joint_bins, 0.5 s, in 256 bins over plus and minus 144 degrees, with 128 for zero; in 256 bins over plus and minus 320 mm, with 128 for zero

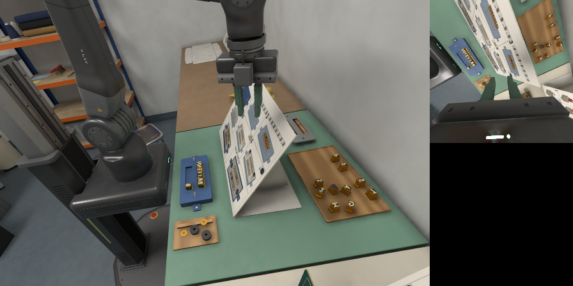R joints 14 18 85 0 77 -81, 453 -166 296, 0 0 -100, 92 -40 0, 26. Torso joints 444. Base. Camera 370 -568 541, -1 78 -62, 98 -10 -14

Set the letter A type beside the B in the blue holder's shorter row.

127 142 107 128 135 140 61 128 128 128 128
